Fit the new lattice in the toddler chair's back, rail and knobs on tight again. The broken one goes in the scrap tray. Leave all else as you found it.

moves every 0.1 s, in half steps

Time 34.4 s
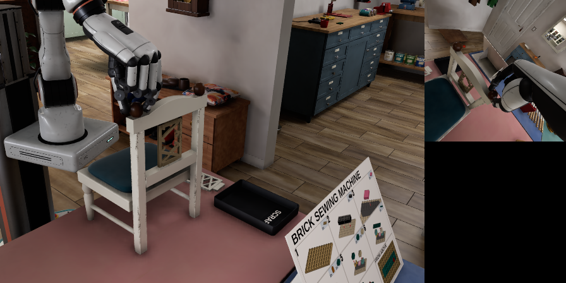C526 R464581456500600500597500475001t505551676i536584678m510563598r486558588l469558579e387534552

Rt497504500i503496500
Rt496500500i504500500
Rt496498500i504501500
Rt500496500i500504499
Rt507492500i492508499
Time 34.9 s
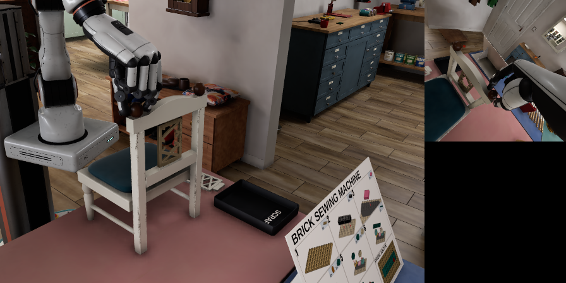C526 R464581456500600500597500475003t501550676i540586678m510563598r486558588l469558579e387534552

Rt515490500i486509500
Rt517492500i484507500
Rt512498500i489501500
Rt506507499i495493499
Rt503513498i500487498
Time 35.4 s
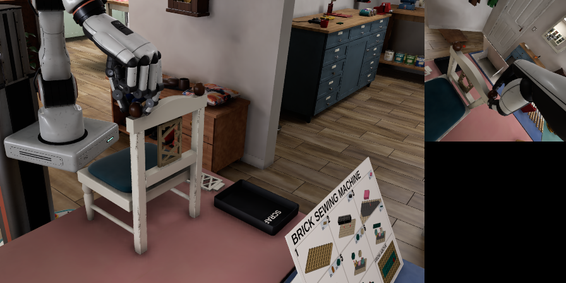C526 R464581456500600500597500475012t520544676i522591678m510563598r486558588l469558579e387534552

Rt502514497i501486497
Rt498513497i502486497
Ri504486496
Rt496514496i505486496
Rt496515496i506485496
Rt496516497i506485496
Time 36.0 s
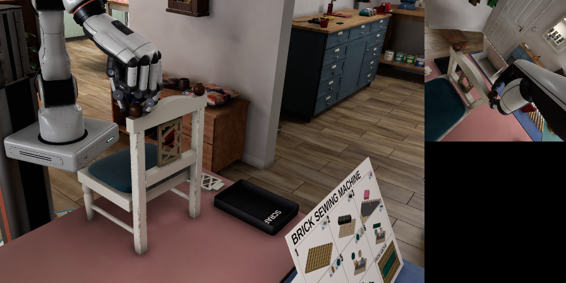C526 R464581456500600500597500475009t514545676i527589678m510563598r486558588l469558579e387534552

Rt497517497i505484496
Rt498518498i503484496
Rt500518498i501484496
Ri499484496
Rt497502500i504498500
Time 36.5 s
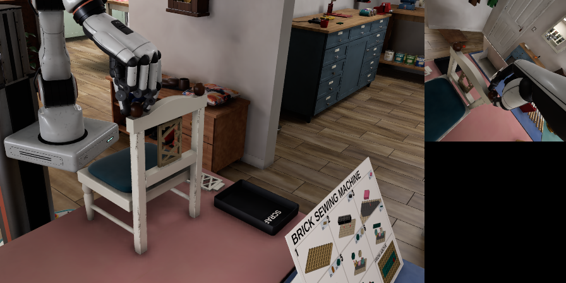C526 R464581456500600500597500475000t504552677i537584678m510563598r486558588l469558579e387534552

Rt496499499i505500499
Rt498497499i503503499
Rt504493500i496506500
Rt512490500i488509500
Rt517491500i483508500
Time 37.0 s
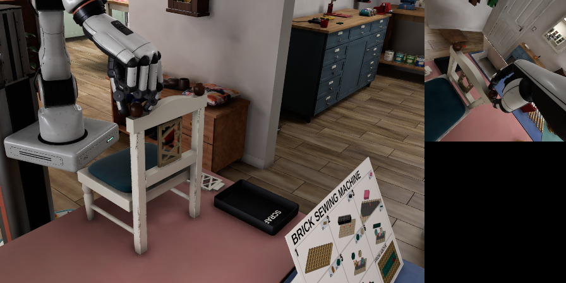C526 R464581456500600500597500475008t506546676i535589678m510563598r486558588l469558579e387534552

Rt514495500i486504500
Rt508503499i493496499
Rt504511498i499489498
Rt502515497i501485497
Rt499513497i502486497
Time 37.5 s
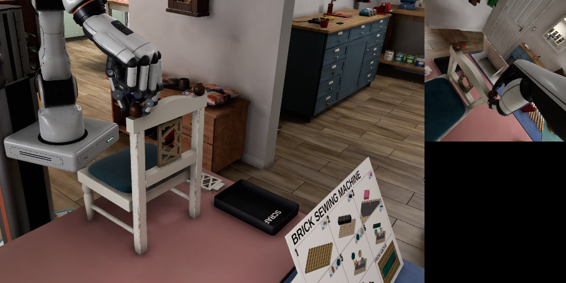C526 R464581456500600500597500475011t520545676i522591677m510563598r486558588l469558579e387534552

Rt498513497i503486497
Rt497514497i505486496
Rt496515497i505486496
Rt496516497i506485496
Rt497517497i505484496
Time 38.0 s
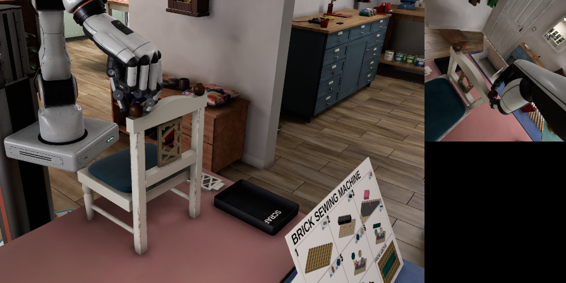C526 R464581456500600500597500475008t513546676i528589678m510563598r486558588l469558579e387534552

Rt498517497i504483496
Rt500517498i502483496
Rt501517498i500484496
Rt497503500i503497500
Rt496500500i504500500
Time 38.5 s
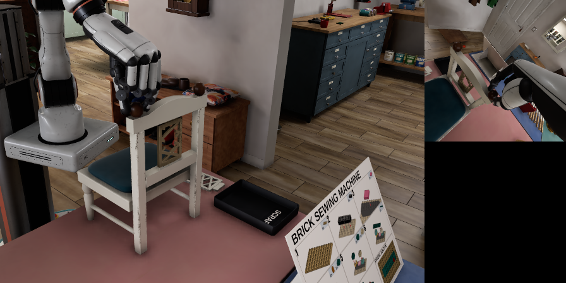C526 R464580456500600500597500475000t503553676i538583678m510563598r486558588l469558579e387534552

Rt496498500i503502500
Rt501495500i499505499
Rt509491500i491508500
Rt516490500i485509500
Rt517493500i485506500
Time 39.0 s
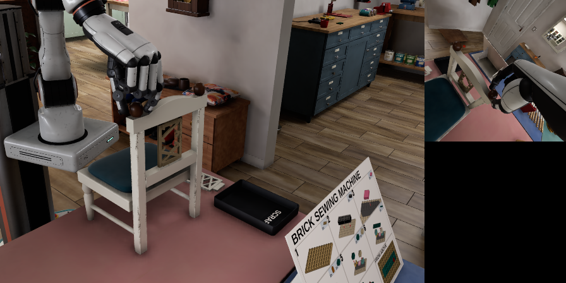C526 R464581456500600500597500475009t507546676i535590678m510563598r486558588l469558579e387534552

Rt511500499i491499499
Rt505508498i496492498
Rt502514497i500486497
Rt499514497i502485497
Rt498513497
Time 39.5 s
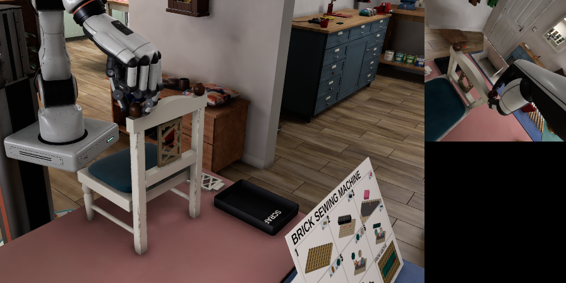C526 R464581456500600500597500475011t520544676i522591677m510563598r486558588l469558579e387534552

Rt498513497i504486497
Rt497514497i505486496
Rt496516497i506485496
Rt496517497i506484496
Rt497517497i504484496
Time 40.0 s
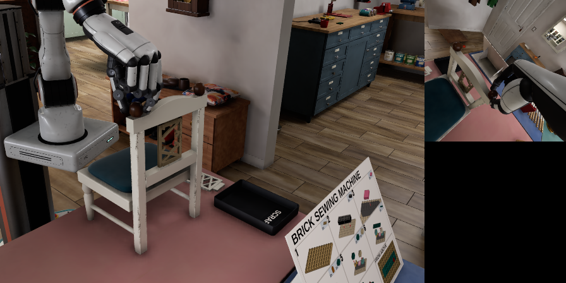C526 R464581456500600500597500475007t511547676i531588678m510563598r486558588l469558579e387534552

Rt499517497i502484496
Rt501517498i500484496
Rt496504500i503496500
Rt496501500i504499500
Rt496499499i505501499
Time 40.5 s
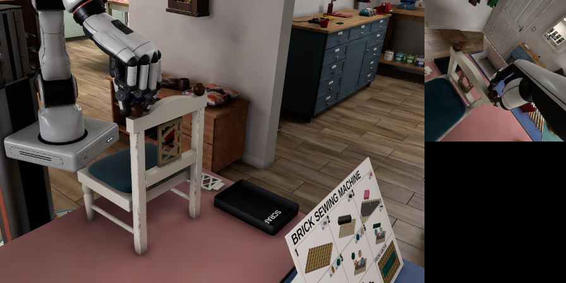C526 R464581456500600500597500475000t502552676i539584678m510563598r486558588l469558579e387534552

Rt499497500i501503499
Rt505492500i494507500
Rt514490500i487509500
Rt518492500i484507500
Rt513497500i488502500
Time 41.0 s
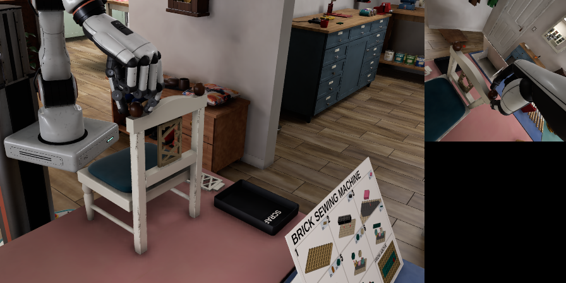C526 R464581456500600500597500475014t514542676i528593678m510563598r486558588l469558579e387534552

Rt507505499i494495499
Rt503512498i499488498
Rt502514497i501485497
Rt499513497i502486497
Rt497513497i503486496
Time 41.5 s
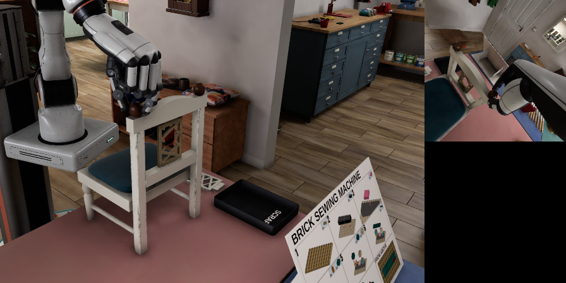C526 R464581456500600500597500475011t519544676i522590678m510563598r486558588l469558579e387534552

Rt497514497i505486496
Rt496515497i506485496
Rt496516497i506485496
Rt497517497i505484496
Rt498517497i503483496
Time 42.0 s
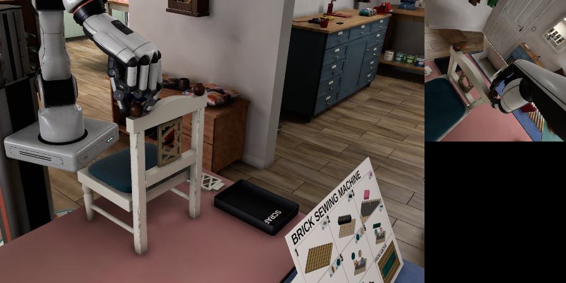C526 R464581456500600500597500475006t510548676i532588678m510563598r486558588l469558579e387534552

Rt500517498i502483496
Rt502517498
Rt496503499i503498499
Rt495499499i504501499
Rt497497500i503502500
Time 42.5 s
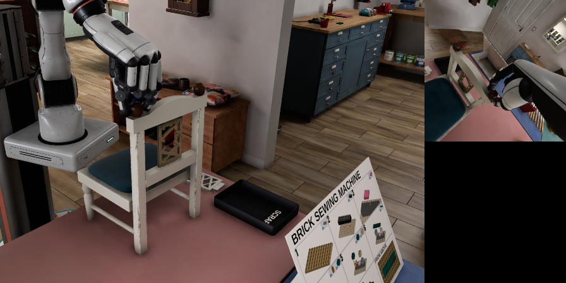C526 R464581456500600500597500475000t501552676i540584677m510563598r486558588l469558579e387534552

Rt503494500i498505500
Rt511491500i490509500
Rt517491500i484509500
Rt515494500i485505500
Rt509501499i491498499
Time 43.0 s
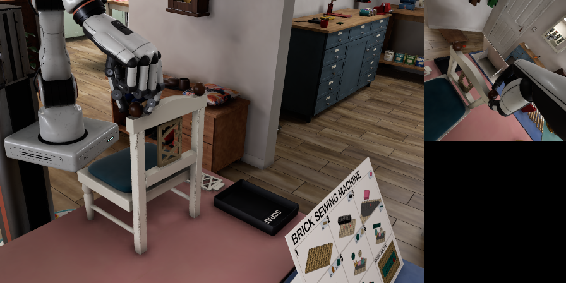C526 R464581456500600500597500475015t518542676i523594678m510563598r486558588l469558579e387534552

Rt504509498i497490498
Rt503514497i501486497
Rt499513497i502486497
Ri503486497
Rt497513498i504486497
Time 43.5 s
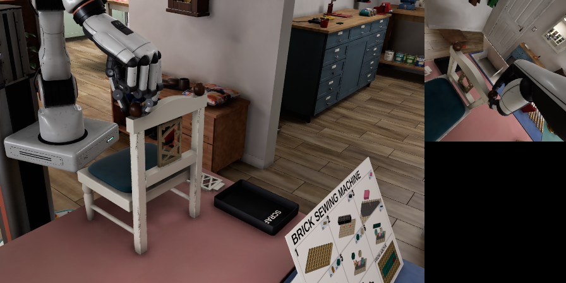C526 R464581456500600500597500475010t518545676i523590678m510563598r486558588l469558579e387534552

Rt496514497i505486496
Rt496516497i506485496
Rt497517497i506484496
Rt498517497i505484496
Rt499517498i502483496
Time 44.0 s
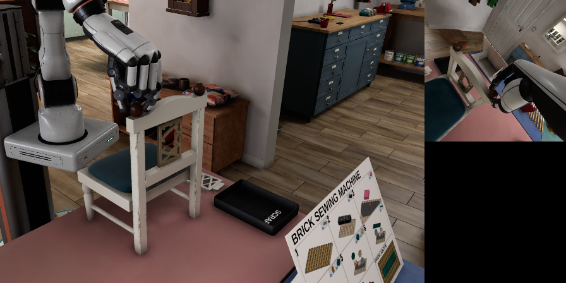C526 R464581456500600500597500475004t507549676i535586678m510563598r486558588l469558579e387534552

Rt501517498i500484496
Rt497504500i503496500
Rt496500500i504500500
Rt496498500i504501500
Rt500496500i500504499
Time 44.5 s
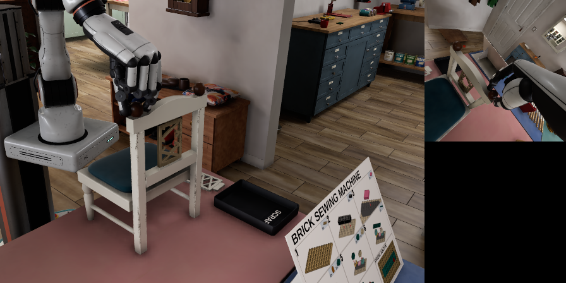C526 R464581456500600500597500475001t500551676i541584678m510563598r486558588l469558579e387534552

Rt508492500i493508499
Rt515490500i485509500
Rt517492500i484507500
Rt512498499i489501499
Rt506507499i496493499
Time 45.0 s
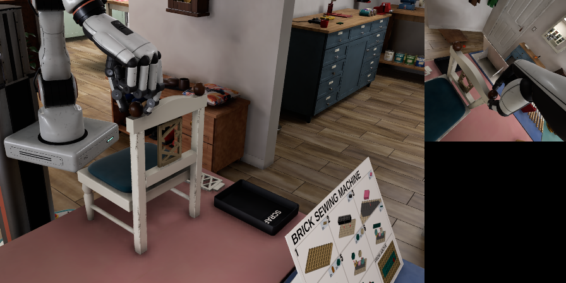C526 R464581456500600500597500475014t520542676i523593677m510563598r486558588l469558579e387534552

Rt503513498i500487498
Rt502514497i501486497
Rt498513497i502486497
Rt497513497i503486497
Rt496514496i505486496
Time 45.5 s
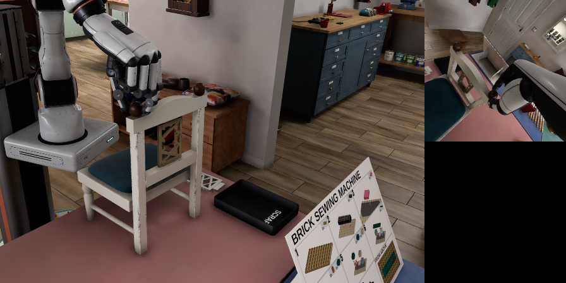C526 R464581456500600500597500475010t518545676i523590678m510563598r486558588l469558579e387534552

Rt496515497i506485496
Rt496516497i506484496
Rt497517497i505484496
Rt498518497i503484496
Rt500518498i501484496
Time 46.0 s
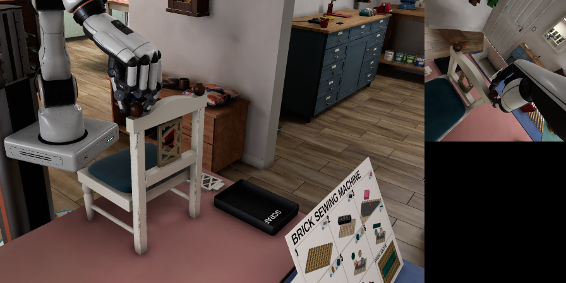C526 R464581456500600500597500475004t507549676i534586678m510563598r486558588l469558579e387534552

Ri499485496
Rt496502500i504498500
Rt495499499i505501499
Rt498497499i503502499
Rt504493500i496506500
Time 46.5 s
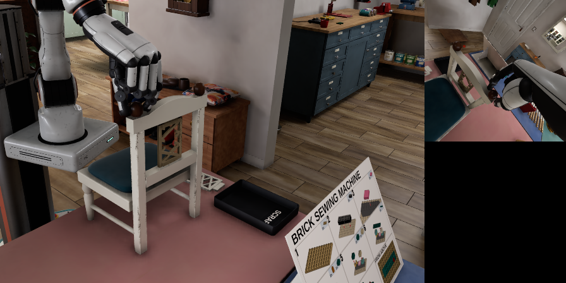C526 R464581456500600500597500475001t500551676i541585677m510563598r486558588l469558579e387534552

Rt512490500i488509500
Rt517491500i483508500
Rt515495500i487504500
Rt508503499i493496499
Rt504511498i499489498
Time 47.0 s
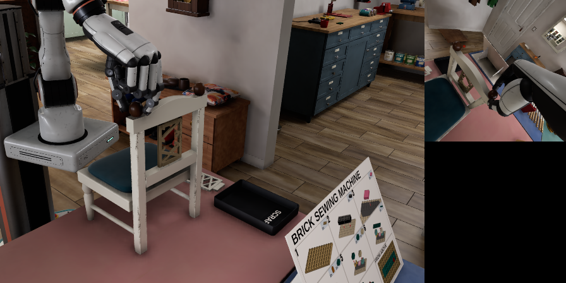C526 R464581456500600500597500475014t520542676i523593677m510563598r486558588l469558579e387534552

Rt502515497i501485497
Rt499513497i502486497
Rt498513497i503486497
Rt497514497i504486496
Rt496515497i505486496
Rt496516497i506485496
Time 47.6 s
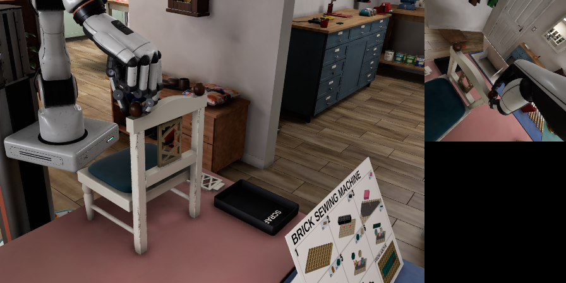C526 R464581456500600500597500475009t515545676i526590678m510563598r486558588l469558579e387534552

Rt497517497i506484496
Rt498517497i505483496
Rt499517498i502483496
Rt502517498i500484496
Rt496503500i502497500
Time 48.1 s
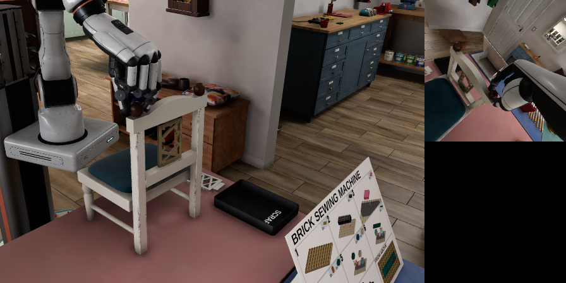C526 R464580456500600500597500475000t504552676i537583678m510563598r486558588l469558579e387534552

Rt496500500i504500500
Rt496498500i503502500
Rt502495499i499505499
Rt509491500i491509500
Rt516490500i485509500
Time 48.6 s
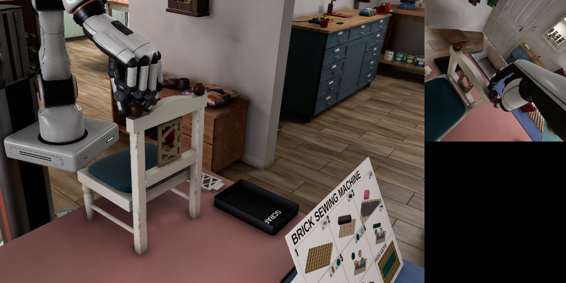C526 R464581456500600500597500475006t504548676i537588678m510563598r486558588l469558579e388534552

Rt516492500i484506500
Rt511500499i490499499
Rt506508498i497492498
Rt503514497i501486497
Rt499514497i502485497
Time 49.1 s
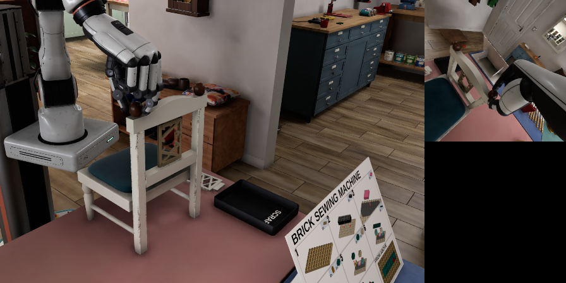C526 R464581456500600500597500475011t520545675i522591677m510563598r486558588l469558579e387534552

Rt498513497
Rt497513497i503486496
Rt496514497i505486496
Rt495515497i506485496
Rt496517497i506484496
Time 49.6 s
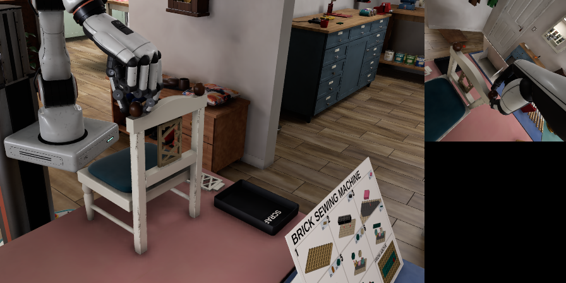C526 R464581456500600500597500475008t513546676i528589678m510563598r486558588l469558579e387534552

Rt497517497i505483496
Rt499518498i503483496
Rt501517498i501484496
Rt504513499i499488497
Rt502507499i500492498
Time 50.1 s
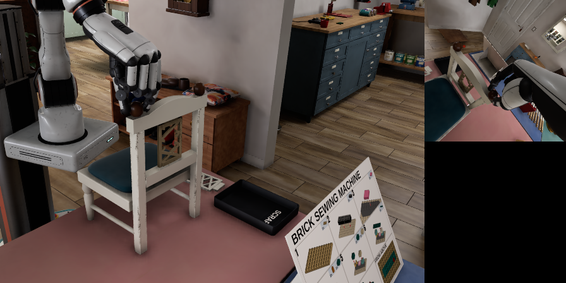C526 R464580456500600500597500475000t504552676i537583678m510563598r486558588l469558579e387534552

Rt498501500i503499499
Rt495499499i504501499
Rt499496500i500504500
Rt507491500i493508500
Rt515490500i486509500
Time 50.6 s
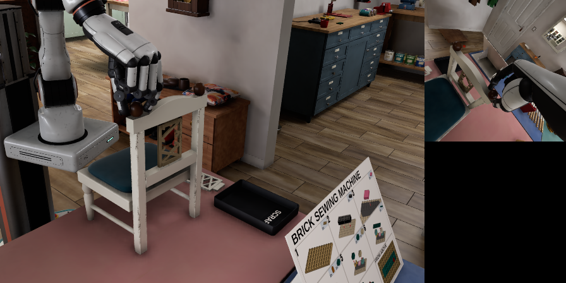C526 R464581456500600500597500475008t506547676i536589678m510563598r486558588l469558579e387534552

Rt517492500i484507500
Rt498501500i501499500
Rt503498501i496500501m499499506r500500503l500499502
Rt506497500i496500500m499499507r500498505l501498504
Rt510504500i492504500m499499506r500499505l501498505
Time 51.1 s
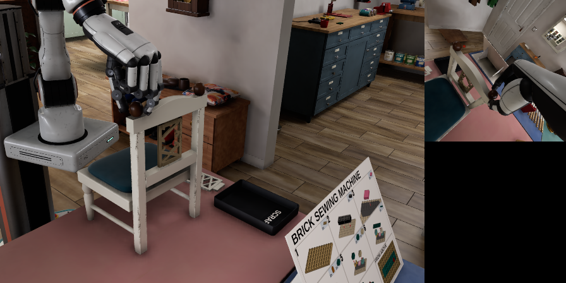C526 R464581456500600500597500475015t519541677i524593678m509562604r486557592l470556582e387534552

Rt504508500i496498500m500500503
Rt501506500i499496500
Rt500500499i500495500
Rt500504499i500497499
Rt501509498i501494498m500500499r500500499l500500499
Rt501513497i501491497m500499495r500500496l500500496
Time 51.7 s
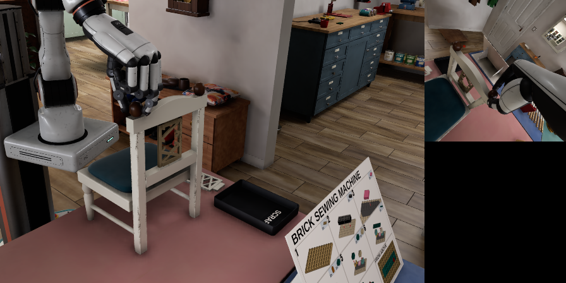C526 R464581456500600500597500475011t521544677i522592678m509562605r486557594l470556584e387534552

Rt501515496i501489497l501500496
Rm500500495r500500496l501501496
Rt501513497m500500495r499500496l501501496
Rr499500496
Rm500500496r500501496l500501497
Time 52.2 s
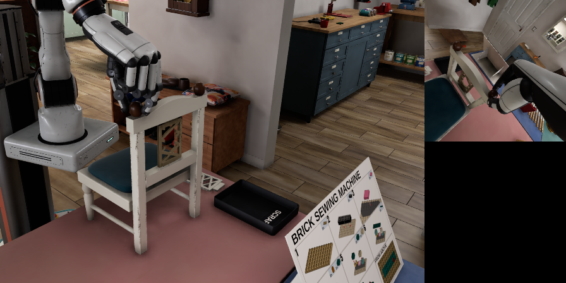C526 R464581456500600500597500475009t521545677i521591678m509561597r486557586l470557577e387534552

Rm500500496r500501496l500501497
hold
Rm500500496r500501496l500501497
hold
Rm500501497r500502498l500501498
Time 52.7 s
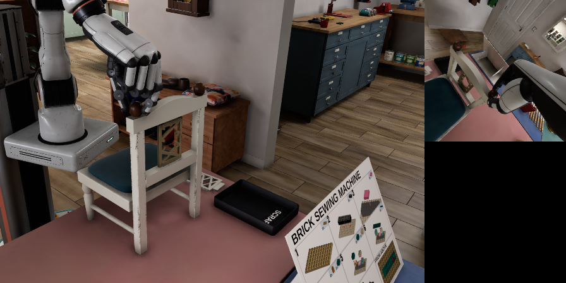C526 R464581456500600500597500475010t521545677i521591678m509562591r486559581l469559573e387534552

hold
Rm500502498r499502499l500501499
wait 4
Rt501509498i501492498m500500501r500500501l500500501
Rt500498500i500502500m500500503r500499502l500499502
Rt500495500i500505500m500499504r500499503l501499503
Rm500499504r500499504l501499503
Rm500500503
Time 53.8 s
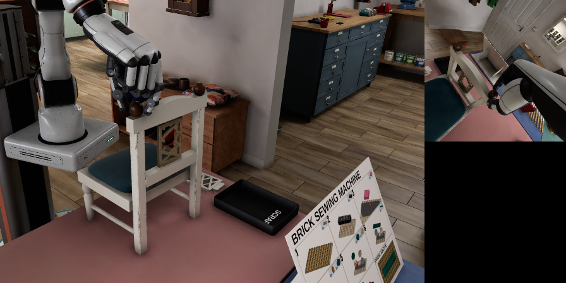C526 R464581456500600500597500475015t521542677i521595678m510563592r486559583l469559575e388534552

Rm500500503r500500503l501500502
hold
Rt500504499i500496499m500500502r500500502l500500502
Rt501510498i501489498m500500502
Rt501515498i502485498
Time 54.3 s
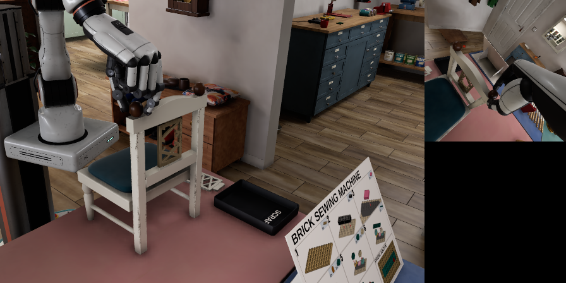C526 R464581456500600500597500475013t521543676i522592677m510563596r486559587l469558578e388534552

Rt498514498i502486498r500500501
hold
Rt497514497i504487497m500500501
Rt496514496i505487496l501500501
Rt495515497i506486496
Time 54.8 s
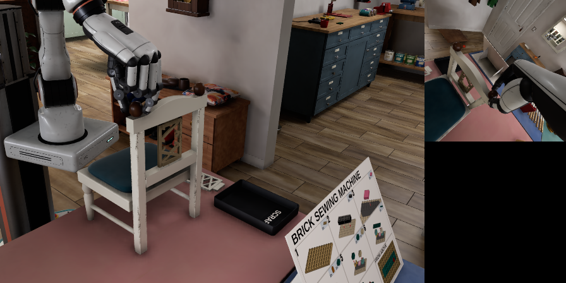C526 R464581456500600500597500475009t517545677i525590678m510562598r486559588l469558579e387534552

Rt496517497i506486496r500499501
Rt496518497i505485496
Rt498518498i503485497
Rt500517498i501485497m500500501
Rt497504500i504497500
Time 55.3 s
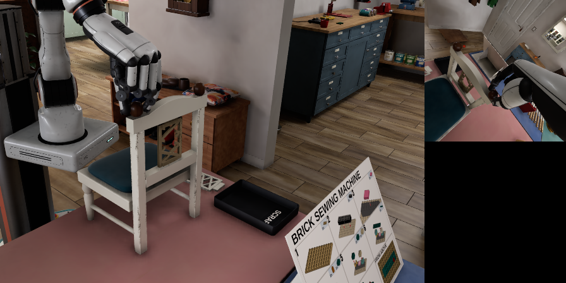C526 R464581456500600500597500475001t505552678i536585678m510562598r486558589l469558579e387534552

Rt496500500i505500500
Rt496499500i505502500
Rt500496500i501504500
Rt507492500i493508500
Rt515490500i485509500
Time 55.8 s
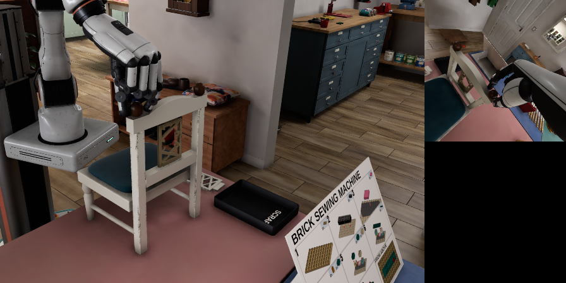C526 R464581456500600500597500475005t503549678i539589678m510562599r486558589l469558579e387534552

Rt518492500i483507500
Rt513498499i488502499
Rt506506498i495494498
Rt502513498i499487498
Rt501514497i501486497
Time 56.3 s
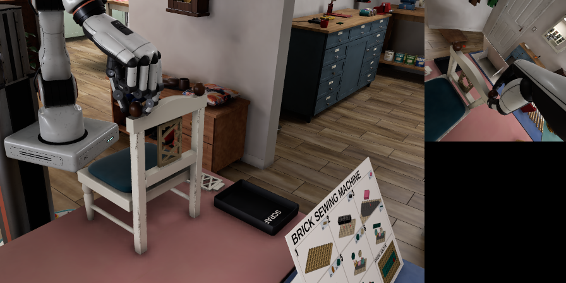C526 R464581456500600500597500475011t521544677i522591677m510562599r486558589l469558579e387534552

Rt498513497i502487497
Rt497513497i504487497
Rt496514497i505487497
Rt496515497i506487497
Rt496516497i506486496
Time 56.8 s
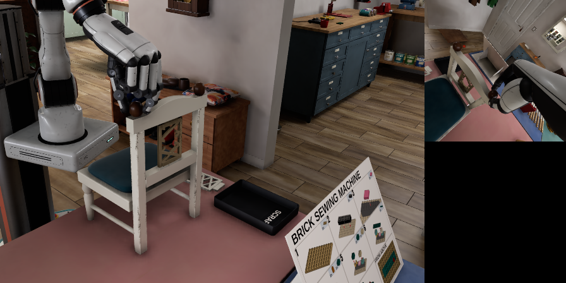C526 R464581456500600500597500475009t515546677i527590678m510562599r486558589l469558579e387534552

Rt496517497i505485496
Rt497518497i504484496
Rt499518498i502485497
Ri500486496
Rt496501500i503499500
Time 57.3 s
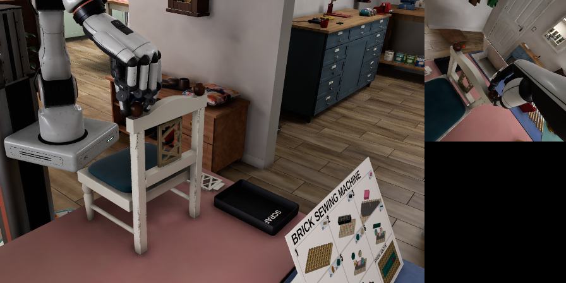C526 R464581456500600500597500475000t504552677i537584678m510562599r486558589l469558579e387534552

Rt496499500i505502500
Rt497497500i503504500
Rt504493500i497507500
Rt512491500i488509500
Rt518491500i483508500
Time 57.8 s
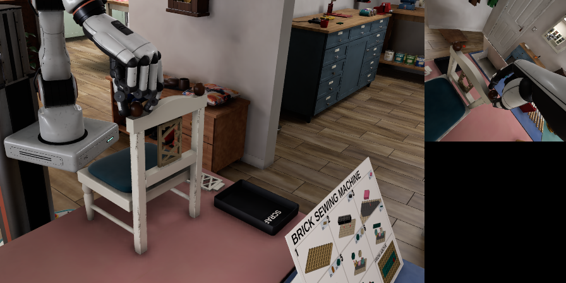C526 R464581456500600500597500475009t506547677i536591678m510562599r486558589l469558579e387534552

Rt515495500i486504500
Rt509502499i493497499
Rt504510498i498489498
Rt502514497i501485497
Rt499514497i502487497
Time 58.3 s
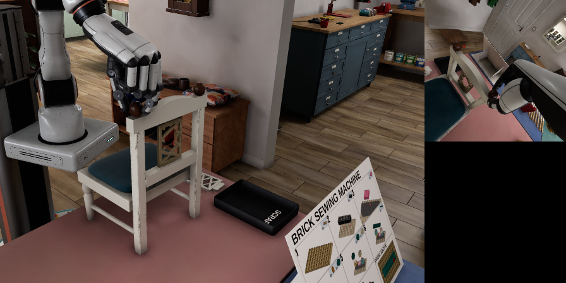C526 R464581456500600500597500475011t521544677i522591677m510562599r486558589l469558579e387534552

Rt498513497
Rt497514497i504487497
Rt496514497i505487497
Rt495516497i506486497
Rt496517497i506486496
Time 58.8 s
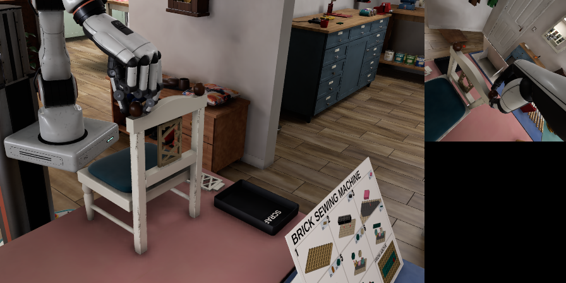C526 R464581456500600500597500475009t515546677i527590678m510562599r486558589l469558579e387534552

Rt497518497i505485496
Rt499518498i503485497
Rt501517498i501485497
Rt496503500i503498500
Rt495500500i504501500
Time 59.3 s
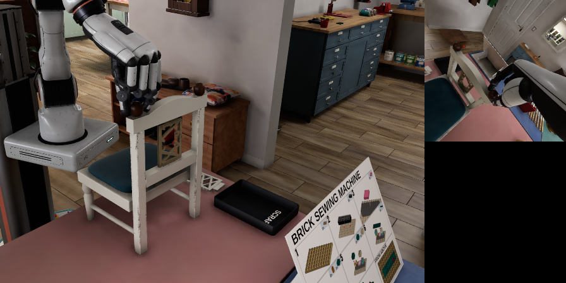C526 R464581456500600500597500475000t503552677i538584678m510562599r486558589l469558579e387534552

Rt496498500i504503500
Rt501495500i499505500
Rt509493500i492508500
Rt516491500i484509500
Rt517492499i484507499
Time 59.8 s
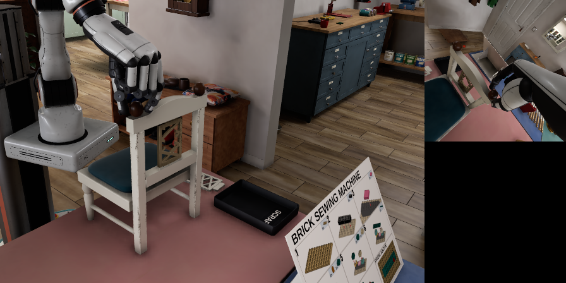C526 R464581456500600500597500475011t510545678i532593678m510563599r486558589l469558579e387534552

Rt512499499i490500499
Rt506507498i497492498
Rt502514498i500486498
Rt498514498i501486498
Rt498513497
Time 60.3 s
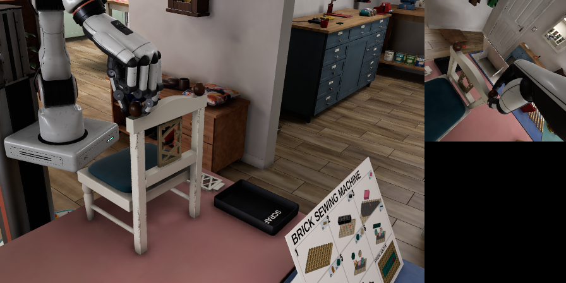C526 R464581456500600500597500475010t521545677i522591677m510562599r486558589l469558579e387534552

Rt497513497i503488497
Rt496514496i505487496
Rt495515497i506486496
Rt495517497i506486496
Rt496518497i506485496
